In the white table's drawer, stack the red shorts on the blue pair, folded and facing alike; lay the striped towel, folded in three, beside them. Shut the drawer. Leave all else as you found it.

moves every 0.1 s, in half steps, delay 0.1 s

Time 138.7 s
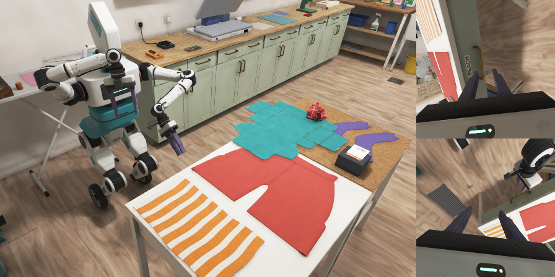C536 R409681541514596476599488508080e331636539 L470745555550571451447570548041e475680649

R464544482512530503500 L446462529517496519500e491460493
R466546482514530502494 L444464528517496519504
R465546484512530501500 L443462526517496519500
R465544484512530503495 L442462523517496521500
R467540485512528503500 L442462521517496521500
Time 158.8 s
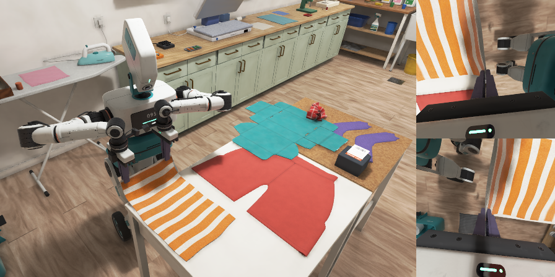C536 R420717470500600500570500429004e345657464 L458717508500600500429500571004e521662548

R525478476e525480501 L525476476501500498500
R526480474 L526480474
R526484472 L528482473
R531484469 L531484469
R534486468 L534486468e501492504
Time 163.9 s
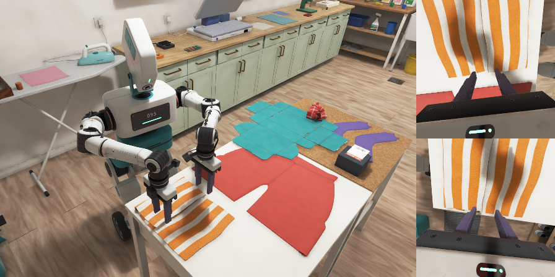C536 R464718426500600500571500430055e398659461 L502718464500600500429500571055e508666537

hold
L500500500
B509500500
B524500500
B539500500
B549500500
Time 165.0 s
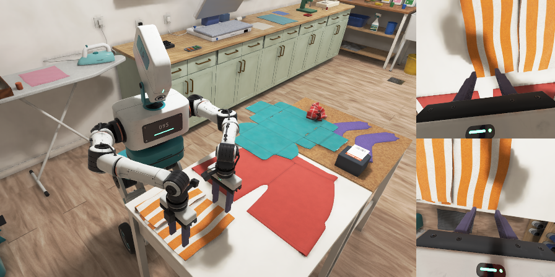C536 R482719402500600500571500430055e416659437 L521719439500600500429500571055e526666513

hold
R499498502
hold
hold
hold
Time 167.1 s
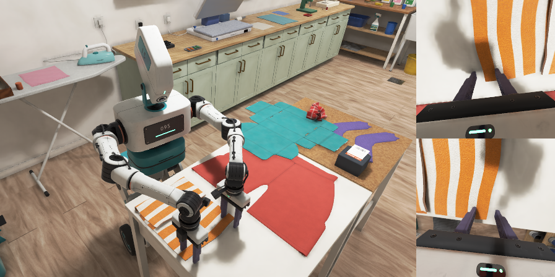C536 R491736398500600500570500429055e425669435 L529736436500600500429500571055e530676511

R500504500 L500504500
L500506500
R500506500500500500491 L500506500500500500491
hold
R498506501500500500481 L499504502500500500481
R497506503 L498504501
R495504505500500500472 L497504503500500500490
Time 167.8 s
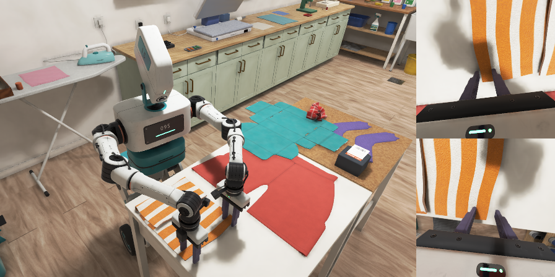C536 R490736399500600500570500429055e425669435 L528736437500600500429500571036e530676511

R495504505 L494506507
R494506507500500500490 L494506507500500500490
R492506506 L492506506500500500490
R495506505501500498492 L495506505500500500493
R492506506 L492506506
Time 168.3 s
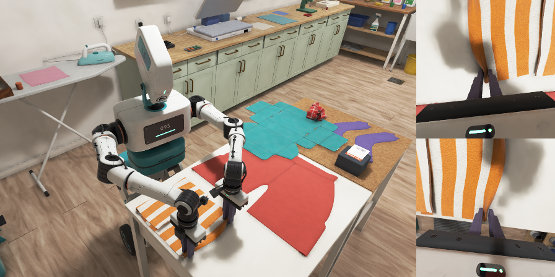C536 R489736400500600500570500429017e422668434 L527736438500600500429500571016e533676512

R492508506500500500495 L492506506500500500495
R492508508 L492508508
R494508507 L494508507
R494508507 L494508507
R493508504 L495508505
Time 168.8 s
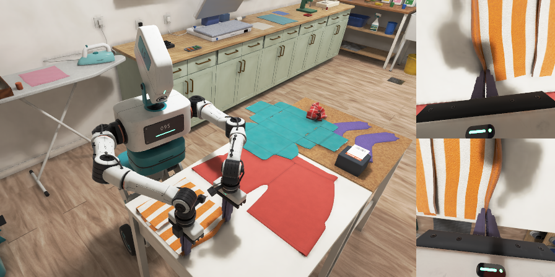C536 R487736402500600499570499429004e419667433 L525736440500600499429500571005e535676514

R495508503 L495508505
hold
R498506501
hold
hold
hold
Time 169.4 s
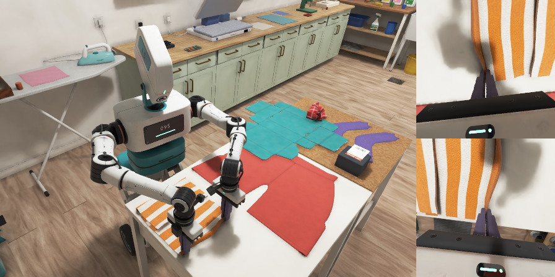C536 R487736403500600500570499429004e417667433 L524736440500600500429500571005e536676514

R495494503 L495494503
R492480508 L492480508
R489468509 L491470510
R489464511 L488466513500502500500
R486466513 L486466513
R486468515501498502500 L486466513
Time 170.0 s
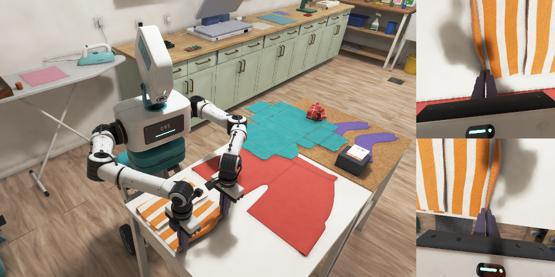C536 R484730405500600500570500429004e414664433 L522731443500600500430500571005e537674516

R484468514 L485468517
R483470516 L483470518
R480468519 L480468519
R477468523 L478468521502500499500
R475468524 L475468524
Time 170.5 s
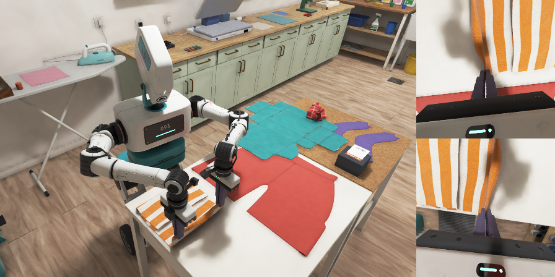C536 R480722409499600500571500429004e409659433 L518722447500600500430500571005e538670518

R472468525 L472468527e505478512
R471468529 L471468529e508476517
R469468531 L471470531e506480514
R469472531 L469472531e504476514
R468476533 L468476533e503468518
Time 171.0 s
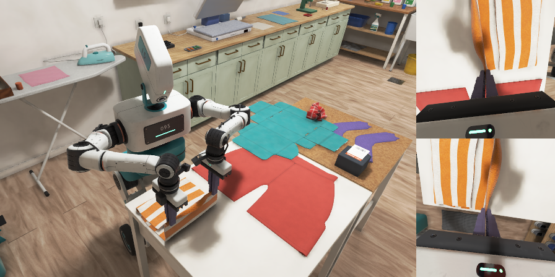C536 R472713417500600500571500429004e400654433 L510713455500600500430500571005e540664521

R466482532 L466482532e503472518
R466488532 L466488532
R466496532 L466494532
R466502534 L468502535
R466508534e462498504 L466508534
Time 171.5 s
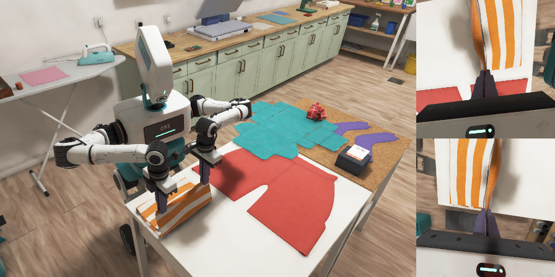C536 R464709426500600500571500429004e390652434 L501709463501600500430500571005e541658525

R466514534 L464514533
R464520533 L466520534
R466522534 L466522534
R468522533 L468524533
R469524529 L471524529
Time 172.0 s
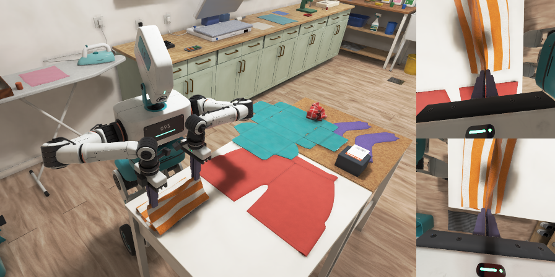C536 R454713435500600500571500429004e380654435 L492713473500600500430500571005e543659526

R472526525 L474526526
R477526525 L475526524
R480528521 L478528521e502504501
R481530517e481508503 L480530519
R483530516 L483530518
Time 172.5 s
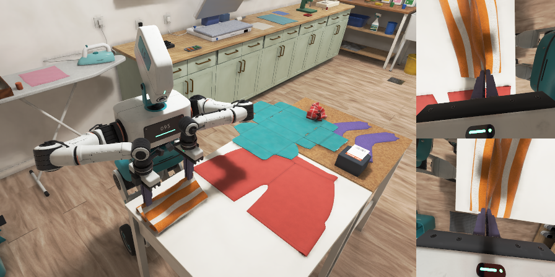C536 R447720442499600500571500429004e373657435 L485720480500600500430500571005e543661526

R483530516 L485532517
R486534515 L486532513
R486534513 L487532511
R489534511 L489534511
R491530510 L491532510
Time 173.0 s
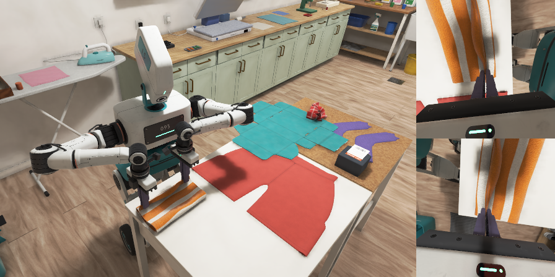C536 R443729446499600500571501429004e369660435 L481729484500600501430500571005e544664525

R495518505 L494518507
hold
L500500500
hold
R500500500499500498500 L500500500498500499500
R498500499491500489500 L500498500490500491500
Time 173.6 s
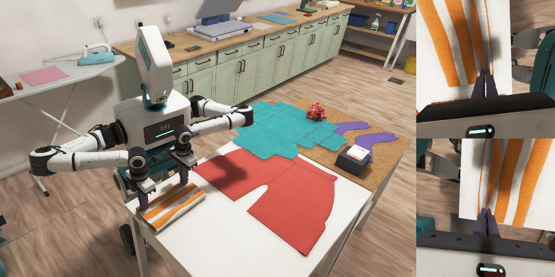C536 R442733448499600500571501429004e368662435 L479733486500600501430500571005e544666524

R498498501481500480500 L500496500480500482500
R498496501477502477500 L499496502477500477500
R498496501479502480518 L499498502479500480517
R499496502487500488500 L500496500487500486500e481472495
R500496500497498495530 L500496500495500495530
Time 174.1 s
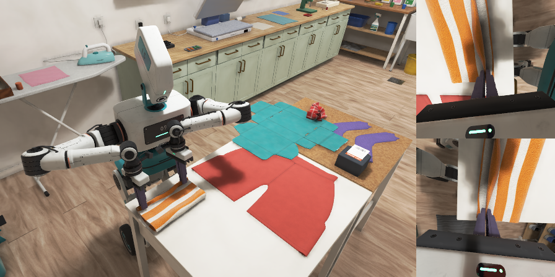C536 R441732448515598485569479430004e359665438 L479732486514598485431521569005e540660523

R500496500502500501500 L499496502500500500500
R497498503503500503521 L497498503503500503500
R491498510505500505500e504490501 L492498508507500506500
R486500515508500508500e504488501 L486500513510500509500
R481500517511500511500 L481500517511500511500
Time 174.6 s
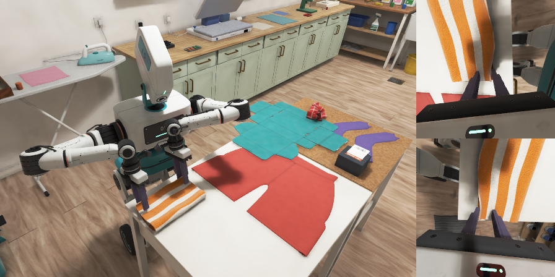C536 R440731449515598485569479431036e358665439 L478731487515598485431521570035e539659523

R478500521513500514500 L480500521513500514500
R477496523515500514500 L477496523515500514500
R480492521515500514504 L477492523515500514505
R483478516511500511500 L483478518509500511500
R488462513506500508514 L489462511505500505516
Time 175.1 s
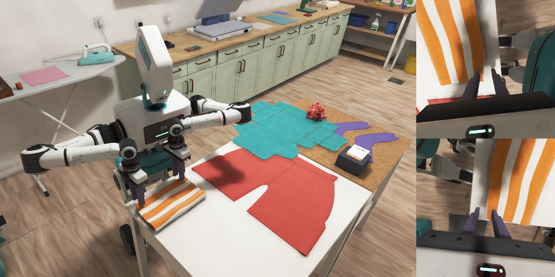C536 R435730455503600497570496429036e360663438 L473730492503600497430504571035e541662523

R494442507 L495442505503500503500
R498434501 L498432501
R500456500 L500456500
R500484500 L500486500
L500500500
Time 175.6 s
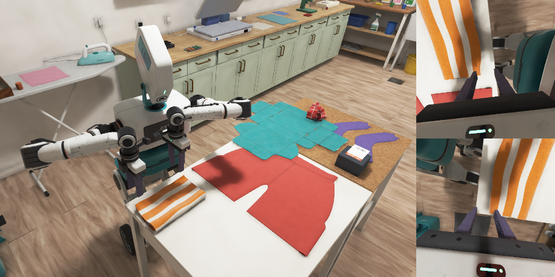C536 R433717456500600500570500429050e360659439 L471717494499600500430500571051e540657524

hold
hold
hold
R510498503500490500500e508490500 L523498500500490500500
R519496505500480500500e517484499 L548496501500480500500
R525494507500476500500 L562494503500476500500
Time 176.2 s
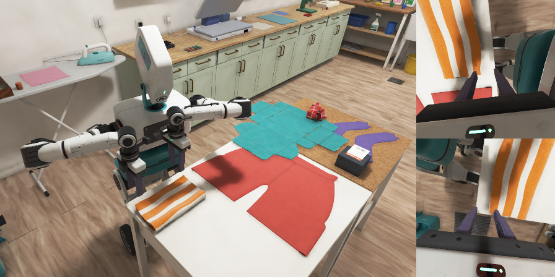C536 R434717456500600500573500431050e361658439 L473717494500600500428500569051e541657525

R526494509500476500500 L562494503500476500500e534498543
R528494510500474500500 L563496499501474498500
R530496512500472500503 L563496497501472498500
R534496514501472498500 L566496494500472500500
R535496516501470498500 L569496490500470500503
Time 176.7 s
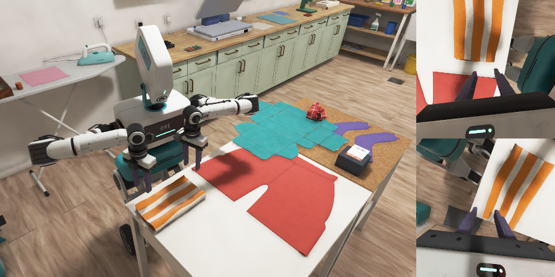C536 R441715459499600500587500451050e370654438 L490716494500600500413500550051e551658537

R539498517500468500500 L570496488501470498500
R543498518500468500504 L569498484501470498500
R544500521500468500500 L567498481500468500500
R545498523501468498500e552486500 L569498478500466500500
R547500524501466498500e553486502 L568498473501466498500
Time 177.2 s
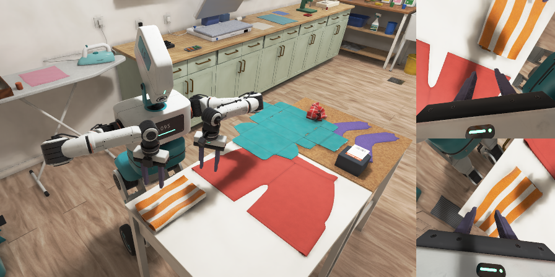C536 R452715464500600500598500478054e383651436 L509715490499600500403499523054e557661546

R549500524500466500500e557490504 L563500468501466498500
R555502528500466500500e565494504 L560500463499466498500e498498499
R562502532501466498500e571496507 L559500458499466498500e495496495
R568506538501466498500e578496511 L557500454498466499500e492498483
R574508541500466500500e585500515 L554504447500466500500e489502474
